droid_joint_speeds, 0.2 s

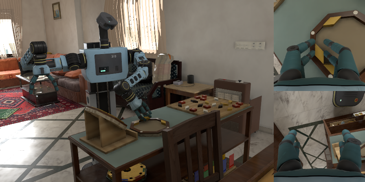R joints 130 99 -104 113 -85 115 106, 337 -465 1061, 0 0 -100, 0 100 0, 112, tips 19 -66 131, 19 66 131, -19 66 131, -19 -66 131. L joints 79 -9 -98 50 -123 104 24, 548 46 873, 20 58 -79, 83 -53 -18, 20, tips 19 18 131, 19 -18 131, -19 -19 131, -19 18 131. Torso joints 677. Base. Camera 1693 -601 1342, -86 44 -24, 46 89 -4

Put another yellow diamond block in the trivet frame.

[0.00, 0.00, 0.00, 0.00, 0.00, 0.00, 0.00, 0.00, 0.000, 0.000, 0.000, 0.000, 0.000, 0.000, 0.000, 0.000, 0.000, 0.000, 0.000, 0.000, -0.03, -0.02, -0.02, -0.02, -0.01, -0.02, 0.02, 0.82, 0.000, 0.000, 0.000, 0.000, 0.000, 0.000, 0.000, 0.000, 0.000, 0.000, 0.000, 0.000, 0.000, 0.000, 0.000, 0.00]
